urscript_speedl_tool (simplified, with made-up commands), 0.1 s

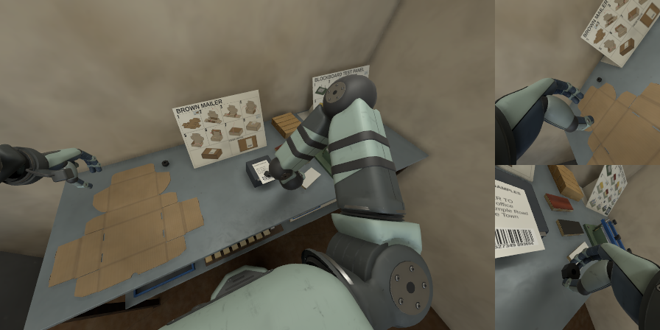R 189 614 362, 1 100 0, 64 0 77, 26, tips 12 20 104, 21 59 105, 6 59 105, -8 35 48. L -390 347 227, 0 100 1, 23 1 -97, 36, tips 12 -15 104, 20 -63 105, 6 -63 105, -8 -34 55. Base. Head -23 53. Camera 695, 0 80 61, 100 0 0

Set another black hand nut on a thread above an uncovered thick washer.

right: speedl(in_tool([-0.093, 0.070, -0.041, 0.04, -0.02, -0.96]), a=5)
right: rq_move(220)
right: set_thumb([0.000, 0.000, 0.000])
right: set_index([0.000, 0.000, 0.000])
right: set_middle([0.000, 0.000, 0.000])
right: set_ring([0.000, 0.010, -0.012])
left: speedl(in_tool([0.005, -0.002, -0.001, 0.00, 0.00, 0.00]), a=5)
left: rq_move(143)
left: set_thumb([0.000, 0.000, 0.000])
left: set_index([0.000, 0.000, 0.000])
left: set_middle([0.000, 0.000, 0.000])
left: set_ring([0.000, 0.000, 0.000])
set_base([0.000, 0.000, 0.00])
set_head([0.00, 0.00])
